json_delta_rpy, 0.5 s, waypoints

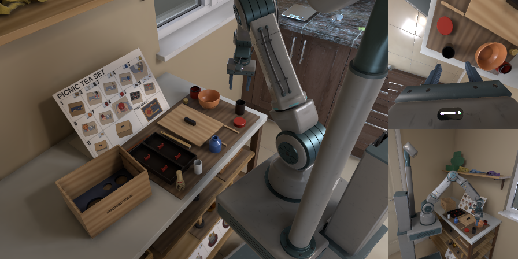R 511 -220 135, 2 0 -100, 75 66 2, 59. Base. Camera -226 583 892, 59 -44 -68, -62 -78 -3

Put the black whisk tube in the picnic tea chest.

{"arm": {"position": {"x": -14.7, "y": 3.8, "z": -29.5}, "rotation": {"roll": -0.1, "pitch": 0.0, "yaw": -0.1}}}
